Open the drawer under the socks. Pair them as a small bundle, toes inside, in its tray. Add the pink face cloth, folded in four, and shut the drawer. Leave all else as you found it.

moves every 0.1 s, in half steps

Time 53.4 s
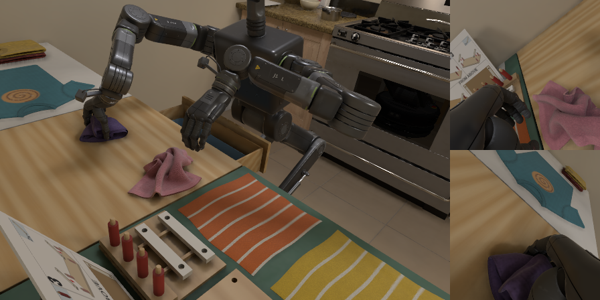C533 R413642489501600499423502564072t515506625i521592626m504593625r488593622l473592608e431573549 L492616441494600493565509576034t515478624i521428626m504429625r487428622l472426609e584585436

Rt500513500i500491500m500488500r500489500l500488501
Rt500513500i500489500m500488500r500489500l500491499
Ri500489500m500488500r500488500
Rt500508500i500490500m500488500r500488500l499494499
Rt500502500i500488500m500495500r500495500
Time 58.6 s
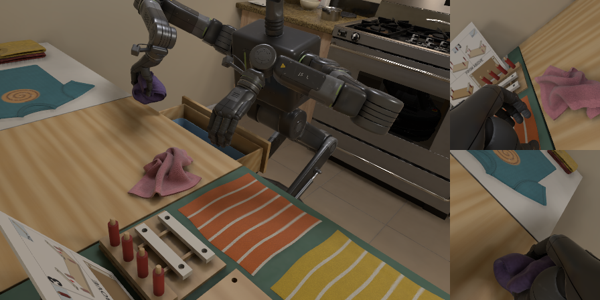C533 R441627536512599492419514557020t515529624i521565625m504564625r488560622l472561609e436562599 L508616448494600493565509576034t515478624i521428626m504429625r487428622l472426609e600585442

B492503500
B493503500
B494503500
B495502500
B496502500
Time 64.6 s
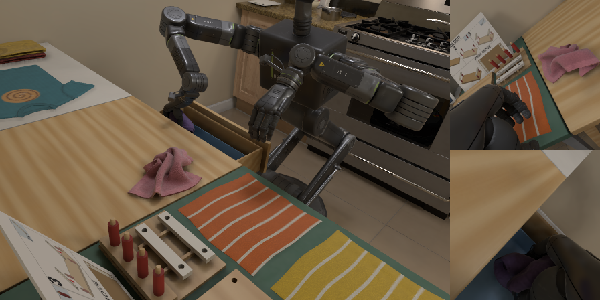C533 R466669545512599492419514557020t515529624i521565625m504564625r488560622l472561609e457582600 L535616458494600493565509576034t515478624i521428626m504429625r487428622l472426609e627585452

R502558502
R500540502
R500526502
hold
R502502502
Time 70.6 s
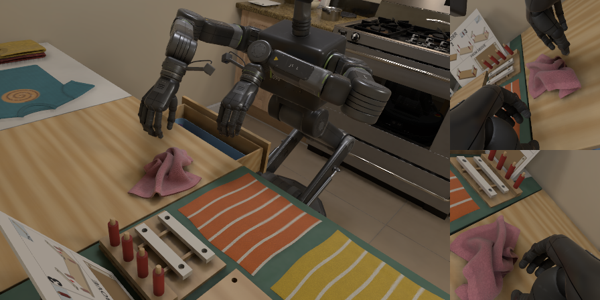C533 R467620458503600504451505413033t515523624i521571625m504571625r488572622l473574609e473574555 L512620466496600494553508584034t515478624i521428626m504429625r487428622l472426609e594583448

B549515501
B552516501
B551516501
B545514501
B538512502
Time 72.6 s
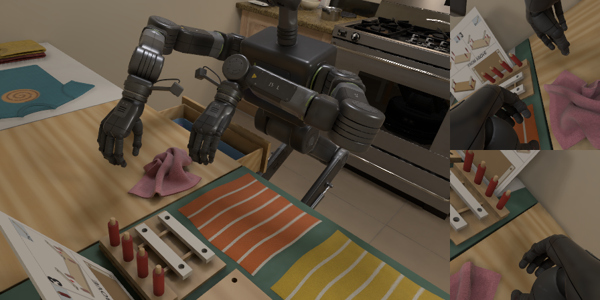C533 R452622426503600505451505413033t515523624i521571625m504571625r488572622l473574609e457574525 L496621435496600494553507585034t515478624i521428626m504429625r487428622l472426609e578584417

R512548490 L485548515
R515564487 L481564519500502500500
R516570489 L481572519
R514564491 L483564517
R510552496 L492552512e486524503
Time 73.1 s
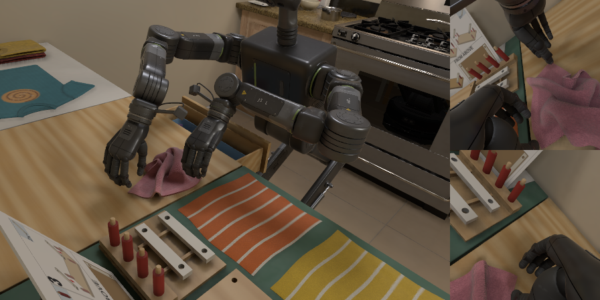C533 R455636423503600505451506413033t515523624i521571625m504571625r488572622l473574609e458580521 L492636438497600494554507584034t515478624i521428626m504429625r487428622l472426609e573591418

R504540498 L496538508
R502526502 L500526504
R502518502 L500516502
L500506502
hold
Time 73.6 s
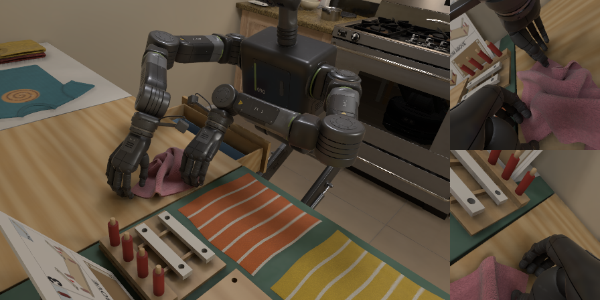C533 R456642422503600504451505413033t515523624i521571625m504571625r488572622l473574609e458584521 L491642439496600494554507584034t515478624i521428626m504429625r487428622l472426609e573594418

R500500502i500501500
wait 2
Rt500504500i500496500m500495500r500495500l500495500 L500500502t500496500i500506500m500505500r500505500l500505500
L500502502
Rt500504500i500495500m500495500r500495500l500495500 L500506502t500496500i500506500m500505500r500505500l500505500
R500502504t500504500i500495500m500495500r500495500l500495500 L502508502t500496500i500506500m500505500r500505500l500505500
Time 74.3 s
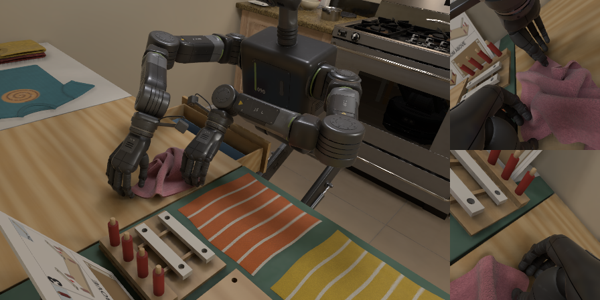C533 R455642422503600504451505413026t515525624i521567625m504566625r488567622l473570609e458584520 L491642439496600494554507584026t515475624i521433626m504433625r487433622l472431609e572594418

Rt500504500i500495500m500495500r500495500l500495500 Li500506500m500505500r500505500l500505500
R500504502t500504500i500495500m500495500r500495500l500495500 Lt501496500i500507500m500505500r500505500l500505500
R500506502t500504500i500495500m500495500r500495500l500495500 Lt500495500i500507499m500505500r500505500l500505500
Rt500505500i500495500m500495500r500495500l500495500 L500506500i500507499m500505500r500505500l500505500
Rt500505500i500494500m500495500r500495500l500495500 Lt500494500i500507499m500505500r500505500l500506500
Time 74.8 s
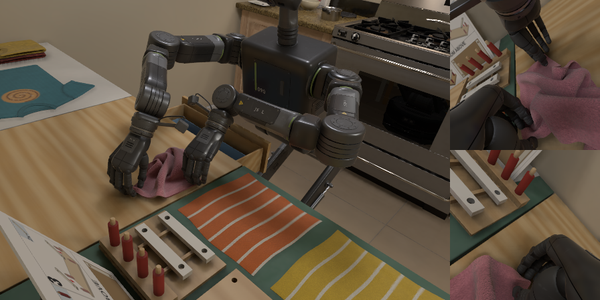C533 R455642423503600504451505413016t515529625i521561626m504559626r488560622l472562609e458584520 L491642439496600494554507584016t515472625i521442626m504440625r487440622l472438609e573594418

Rt500506500i500494500m500494500r500495500l500495500 Lt500494500i500506500m500505500r500506500l500506500
Rt500506500i500494500m500494500r500495500l500495500 Lt501493500i500506500m500505500r500506500l501506500
Rt501502500i500493500m500494500r500495500l500495500 Lt501492499i499507499m500505500r500506500l501506500
R500506500500500502500i500493499m500494499r500494500l500495500 L502506500t501492499i499508498m500506500r500506500l500506500
Ri500493498m500494499r500494500l500495500 Lt501491499i499504499m500506500r500506500l500506500
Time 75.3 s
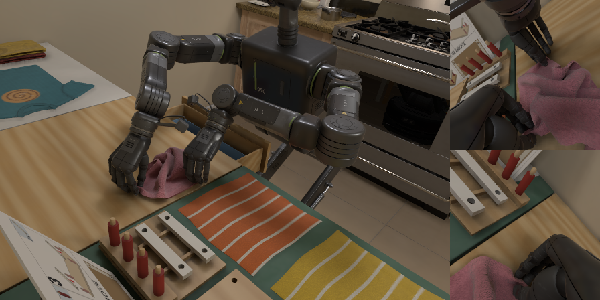C533 R456642423503600505451506413006t514530625i521552626m504551626r488552622l472554609e458584520 L491642439496600494554507584005t514467625i521447626m504447626r487449622l472447609e572594418

R500504502t501513497i499495498m500498499r500495500l500495500 Lt501497499m500506499
Rt503526491i499491496m501496497 Lt502489497i499507498m501503498
Rt505538484i498485493m501493495 Lt503475491i499515494m501507496
Rt505538482i498482491m501492495 Lt505463484i498521491m501509495
Lt505461481i497522489m501511494
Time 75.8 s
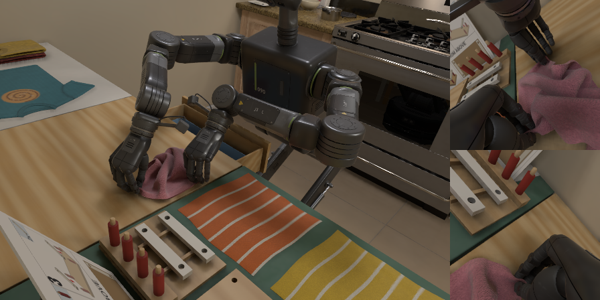C533 R456643423503600505451505413000t515536624i521550625m504549625r488547622l472549609e458584520 L491642439496600494554507584001t514465625i522449626m503449625r487453622l472451609e573594418

Ri498481491m501491496
Lm502511495
Rm501490495
Rt505536482i498480490
R500502502t505537482m502490495 L502504502
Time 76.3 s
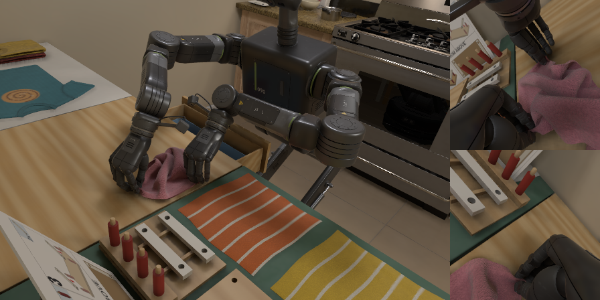C533 R456642423502600505451505413000t515536624i521549625m502548625r488547622l472549609e458584520 L491642439496600494554507584001t514464625i522449626m503449626r487453622l472451609e573594418

R500492504 L502494502500502500500
R500478506 L502480504500506498500
R500454510498502500500 L502456504500512498500
R499430514498504502500 L504432508498516500500
R499412522496504502500 L506414512498520500500
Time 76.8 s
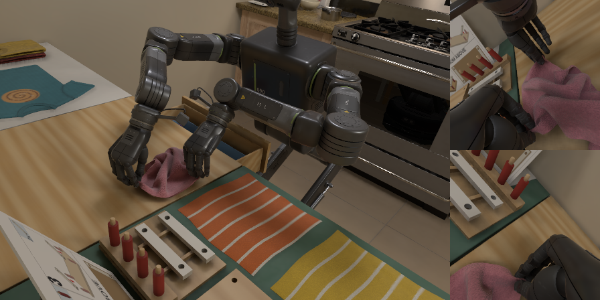C533 R455636424502600504450505413000t515537624i521550625m505549625r488547622l472549609e458580522 L491636439496600494559507580000t514464625i522449626m503449626r487453622l472451609e574591418

R499404528498504502500 L505408514498522500500e518452499
R497398534498504502500 L505398516498526498500e518446501
R497394540498504502500 L505394518498528498500e514446505
R496396548496504502500 L507396522498528498500m502511494e514452505
R498402558496504502500 L507402526498528498500
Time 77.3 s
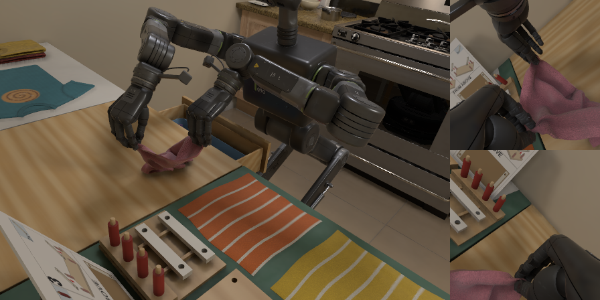C533 R454612431500600501447501415000t515537624i521550625m505549625r488547622l472549609e455567530 L493613443496600493574507566000t514464625i522449626m503449626r487453622l472451609e578579418

R497414574498504502500 L507414532498526498500
R499426588498504502500 L507426538498526498500
R498436596498504502500 L507436540498524498500
R498440600498504502500 L506438542498524500500
R500442602498504502500 L506442542498524500500
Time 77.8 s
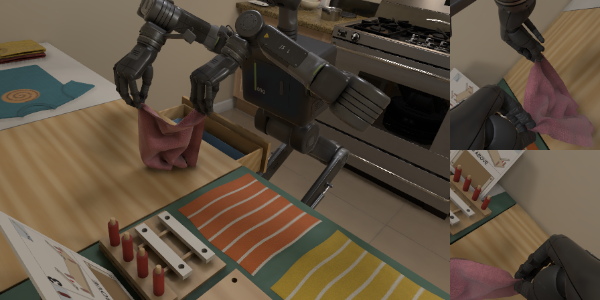C533 R454595451498600499444498417000t515537624i521550625m505549625r488547622l472549609e449558549 L494595451496600492587507549000t515464625i522448626m504449626r487453622l472451609e578571420

R502444602498504500500 L504446542498524500500
R506454602498504500500 L502456542500520498500
R508466602498504500500e491490590 L498466542500518498500
R512478601498504502500e493496590 L494478542500516498500
R514484601e495502590 L492484542498516500500
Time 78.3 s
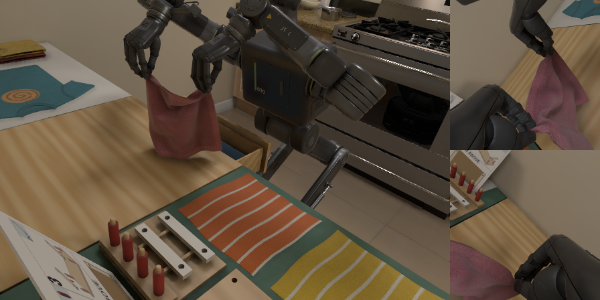C533 R455585475497600496441495419000t515537624i521550625m505549626r488547622l472549609e446555571 L494586461496600492594507534000t515463625i522448626m504449626r487453622l472451609e574567423

R516486601500502502500 L492486544498514500500
R516484601500502502500 L492486542500514500500e481484513
R518486599500504500500 L492486542500514500500
R517486593500504500500 L495486538500512500500
R513490577500502500500 L495488532500510500500
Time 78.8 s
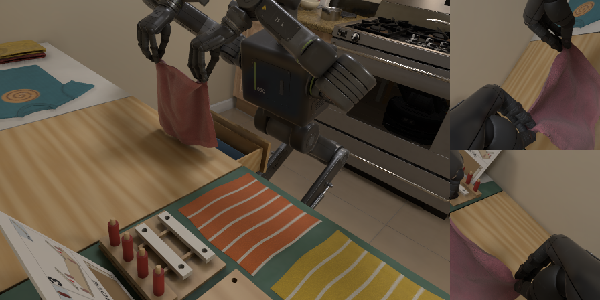C533 R458582498496600495439493421000t515537624i521550625m505549626r488547622l472549609e446558591 L492583470495600492597507523000t515463625i522448626m504449626r487453622l472451609e569563426

R510492554 L497492522500506500500
R507494528500500500500 L500496512500504500500
hold
hold
hold
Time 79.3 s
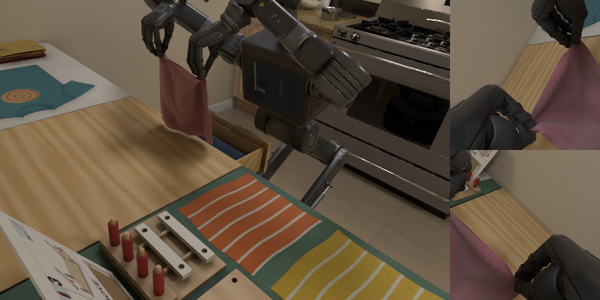C533 R459582506496600494439493421000t515537624i521550625m505549626r488547622l472549609e446560597 L491582473495600492598507520000t515463625i522448626m504449626r487453622l472451609e567562427

hold
hold
R504498498 L504500498
hold
hold
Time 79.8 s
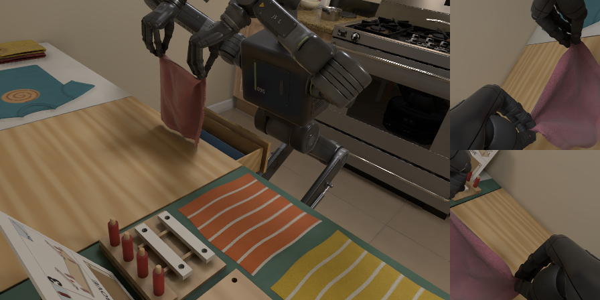C533 R459582506496600494439493421000t515537624i521550625m505549626r488547622l472549609e446560597 L491582473495600492598507520000t515463625i522448626m504449626r487453622l472451609e568563427

L504498500
hold
hold
hold
hold
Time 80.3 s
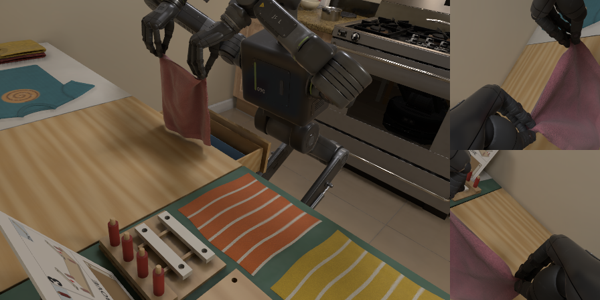C533 R459582505496600494439493421000t515537624i521550625m505549626r488547622l472549609e446560597 L491582473495600492598507520000t515463625i522448626m504449626r487453622l472451609e568562427

hold
hold
hold
hold
hold
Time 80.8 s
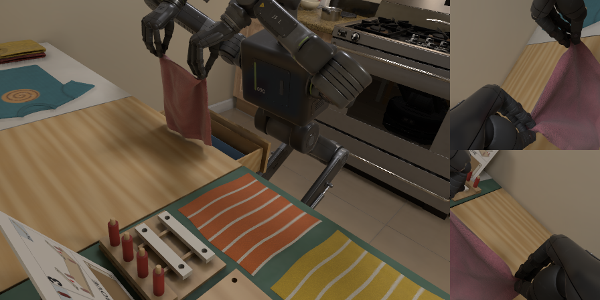C533 R459582505496600494439493421000t515537624i521550625m505549626r488547622l472549609e446560597 L491582473495600492598507520000t515463625i522448626m504449626r487453622l472451609e568562427

hold
hold
hold
hold
hold
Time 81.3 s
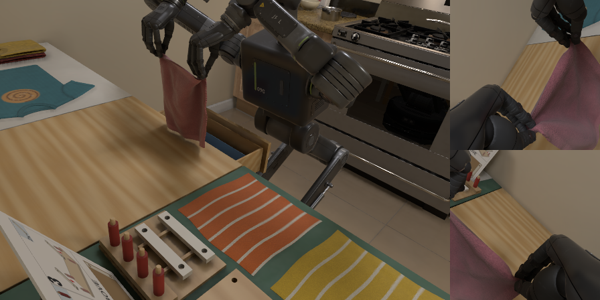C533 R459582505496600494439493421000t515537624i521550625m505549626r488547622l472549609e446560597 L491582473495600492598507520000t515463625i522448626m504449626r487453622l472451609e568562427

hold
hold
R492506492 L492506490
R481516481 L481516477
R461532463502500500500 L463530459
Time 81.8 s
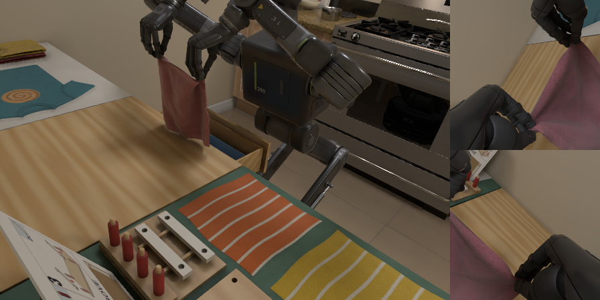C533 R457583504496600494439493421000t515537624i521550625m505549626r488547622l472549609e446560596 L489583472495600492598506520000t515463625i522448626m504449626r487453622l472451609e567564426

R448542450502500498500e487512472 L450540446500498500500
R440550440e485514463 L440548438500498498500
R436554438502500498500e485514459 L438554436
R438558438 L438558438500498500500
R440562442 L440562440
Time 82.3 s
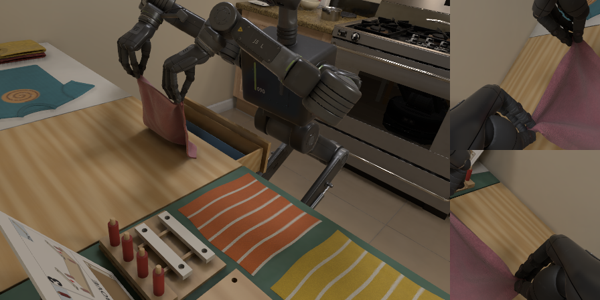C533 R443595490498600497439496421000t515537624i521550625m505549626r488547622l472549609e443564588 L476595457497600492598505521000t515463625i522448626m504449626r487453622l472451609e564573424

R444568444500500500500 L444568444502498500500
R448576448502500500500 L448574448502498500500e482542499
R450580450 L452580450
R452580452502500500500 L454580452500498500500
R454578454 L456580454500498500500
